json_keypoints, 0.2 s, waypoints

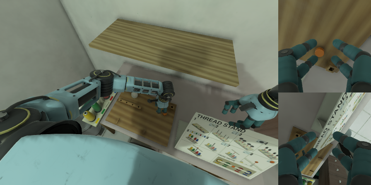R 360 -302 334, 0 -1 -100, -91 -41 0, 29, tips 19 -23 131, 19 23 131, -19 23 131, -19 -23 131. L 421 -29 97, -1 0 -100, 93 38 -1, 27, tips 19 22 131, 19 -22 131, -19 -21 131, -19 21 131. Base. Head 18 58. Camera 120 19 731, 50 16 -85, 31 -95 0
{"right": {"points": [360.6, -300.6, 454.3, 383.0, -291.6, 334.1, 338.0, -311.9, 334.4], "thumb": [18.6, -23.1, 131.1], "index": [18.6, 22.5, 130.8], "middle": [-18.6, 23.0, 131.1], "ring": [-18.6, -22.6, 130.9]}, "left": {"points": [421.7, -28.1, 217.1, 442.5, -19.6, 96.8, 398.6, -37.5, 97.3], "thumb": [19.0, 22.0, 130.7], "index": [18.6, -21.6, 130.8], "middle": [-18.6, -21.4, 131.2], "ring": [-18.6, 21.3, 131.2]}, "base": [0.0, 0.0, 0.000], "head": [0.313, 1.011]}

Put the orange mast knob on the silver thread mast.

{"right": {"points": [360.5, -300.8, 454.2, 383.1, -291.7, 334.0, 337.7, -312.2, 334.3], "thumb": [18.6, -22.9, 131.0], "index": [18.6, 22.9, 130.9], "middle": [-18.6, 23.0, 130.7], "ring": [-18.6, -22.3, 130.7]}, "left": {"points": [425.8, -76.6, 188.1, 445.3, -63.7, 68.1, 406.8, -91.5, 68.2], "thumb": [19.0, 22.5, 130.7], "index": [18.6, -21.9, 130.4], "middle": [-18.6, -21.6, 131.2], "ring": [-18.6, 21.4, 131.2]}, "base": [-0.1, 0.0, 0.000], "head": [0.310, 1.011]}
